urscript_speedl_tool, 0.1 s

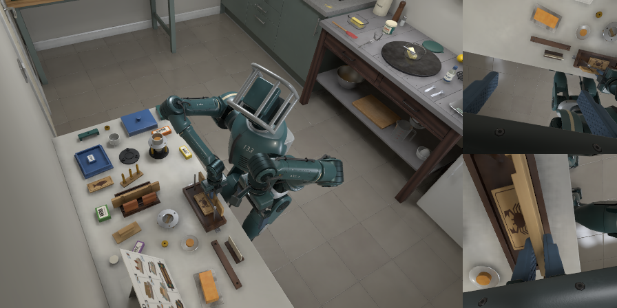R 33 1340 874, 0 100 0, 86 0 50, 12. L 138 899 542, 0 100 0, -50 0 87, 110. Base. Camera 1449, 7 76 64, 100 -9 0

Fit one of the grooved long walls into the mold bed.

speedl(in_tool([0.000, 0.000, 0.000, 0.00, 0.00, 0.00]), a=5) # right
rq_move(255) # right
speedl(in_tool([0.000, 0.000, 0.000, 0.00, 0.00, 0.00]), a=5) # left
rq_move(0) # left
set_base([0.000, 0.000, 0.00])
